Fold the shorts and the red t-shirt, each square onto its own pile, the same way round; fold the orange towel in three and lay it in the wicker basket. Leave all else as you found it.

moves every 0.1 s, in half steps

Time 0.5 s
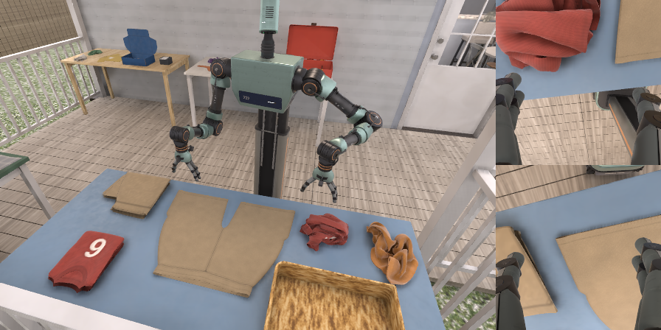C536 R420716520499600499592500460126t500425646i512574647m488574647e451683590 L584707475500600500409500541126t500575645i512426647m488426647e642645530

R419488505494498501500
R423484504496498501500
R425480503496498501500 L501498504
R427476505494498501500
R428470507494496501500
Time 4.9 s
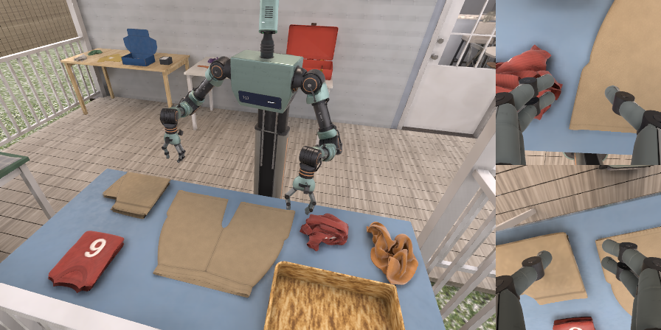C536 R406705540496600492592500460058t500461646i512535647m488535647e419667622 L555705449488595472401492515058t500539646i512464647m488464647e603677529

R569540521503500497500t500513498i500488498m500488498 L451494485500496500500t500487497i500512498m500512498
R569538521505500497500t500504500i500497500m500497500 L450492487500496500500t500496499i500503499m500503499
R571538520t500501500i500503500m500503500 L448490490500496502500t500499500i500498500m500498500
R571536522504500499500i500506501m500506501 L447492492
R571532522504500499500 L447492494500498500500i500496501m500496501
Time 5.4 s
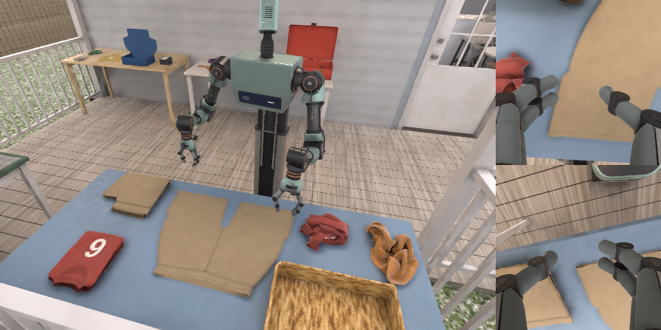C536 R424716546498600495592500460050t500466645i512532646m488532646e441679624 L542703446488595472401490512050t500534645i512467646m488467646e582681527

R575532521505500497500 L446492496500496500500
R575528521505500497500i500501500m500501500 L448490498500496502500
R577524521506500499500 L447492502500496502500
R573520520506500499500 L451492503
R546512514 L470494503
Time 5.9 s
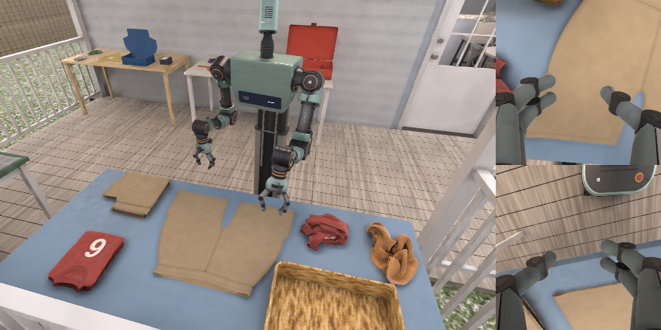C536 R444723551500600500592500460052t500465645i512534647m488534647e475683622 L528702445488595472401490509052t500535645i512466647m488466647e564680527

R518504506 L488496503
hold
hold
hold
R500498502
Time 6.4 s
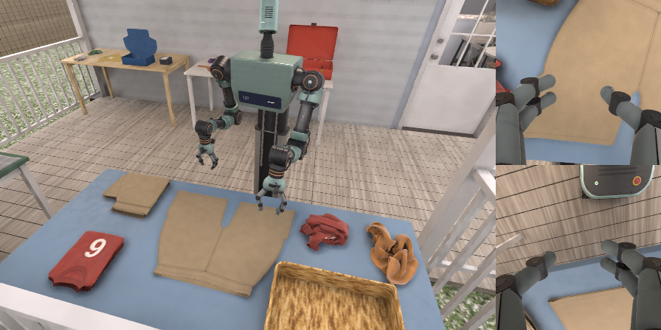C536 R446724552500600500591500460053t500465645i512534647m488534647e479683622 L526701445488595472401490509052t500535645i512466647m488466647e562680527

hold
L505498503
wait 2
L500498502
hold
B500502500
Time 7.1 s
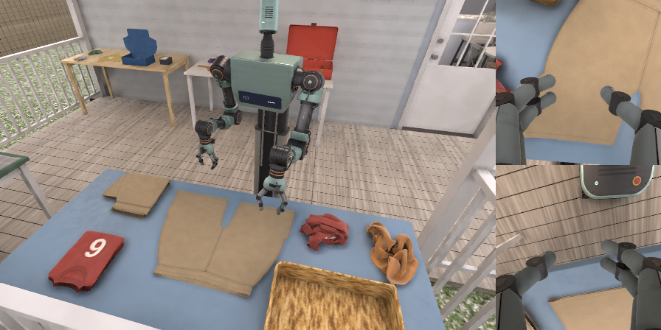C536 R446724552500600500591500460053t500465645i512534647m488534647e479683622 L526701445488595472401490509052t500535645i512466647m488466647e562680527

B502508502
B504517504
B506526506
L507502496500498502500 B507535508
B509543510
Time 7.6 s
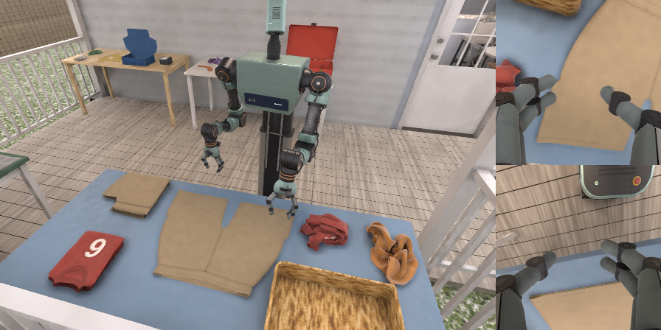C536 R457724543500600500592500461053t500465645i512534647m488534647e487683615 L539701438488595471401490506052t500535645i512466647m488466647e572680522

B510549511
B512556513
B513561514
B513564515
L504498499 B513567516
